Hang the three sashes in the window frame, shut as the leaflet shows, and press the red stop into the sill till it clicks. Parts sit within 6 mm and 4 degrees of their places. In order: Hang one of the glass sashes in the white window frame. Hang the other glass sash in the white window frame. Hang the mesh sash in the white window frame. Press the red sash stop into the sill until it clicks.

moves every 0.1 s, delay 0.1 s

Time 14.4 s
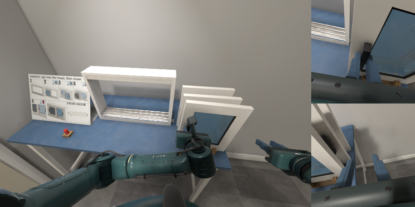C538 R606599319511547588599500488040e629562202 L536599335511548587599502486013e458597292 E507538

L470485503497500498500e475498506
L461490504496500498500e465500505
L453495507496499498500e458502501
L449497508495499499500e453502498
L447499508495499499500e451500495
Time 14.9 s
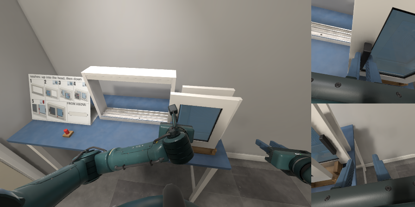C538 R606599319511547588599500488040e629562202 L516594337511556582599501485013e440597294 E507538

L447499508495499499500e450498492
L446499509496499499500e449495489
L447499510496499498500e449492486
L449501511496499499500e451489484
L449502513496499499500e452486482
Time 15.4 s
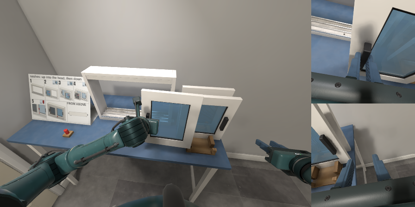C538 R606599319510547588599500488040e629562202 L488595342511564576599501485013e413593288 E507538

L451503515497498499500e454484481
L451503516498498498500
L452503517498499498500
L452503517497499498500
L451503516497498498500
